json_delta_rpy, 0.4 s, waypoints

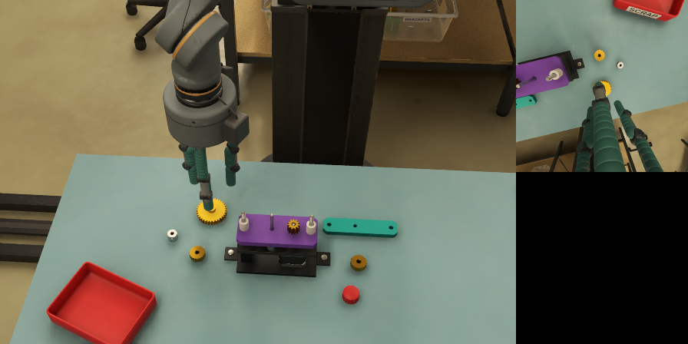R 522 -187 78, 0 0 -100, 50 -87 0, 52. Base. Camera 1155 -46 857, -65 -7 -76, -8 100 -2

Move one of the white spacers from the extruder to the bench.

{"arm": {"position": {"x": 26.5, "y": 55.9, "z": 69.7}, "rotation": {"roll": -0.2, "pitch": 0.6, "yaw": -7.5}, "grip": 0.18}}
